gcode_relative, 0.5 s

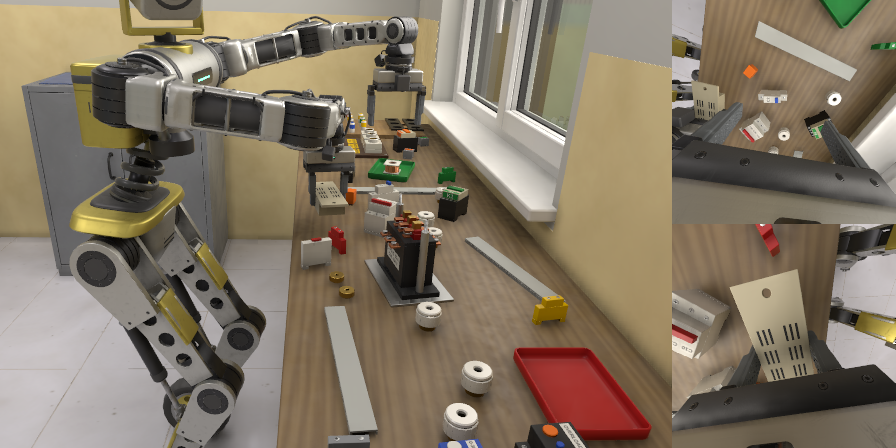R 361 92 65, 0 -1 -100, -95 -31 1, 60. L 506 249 225, 0 0 -100, 95 31 0, 110. Base. Camera 480 -1080 502, -8 92 -39, 99 10 3

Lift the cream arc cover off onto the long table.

T1 G91 G1 X-1.8 Y2.4 Z-39.8 A-0.1 B0.0 C0.0 S73.3
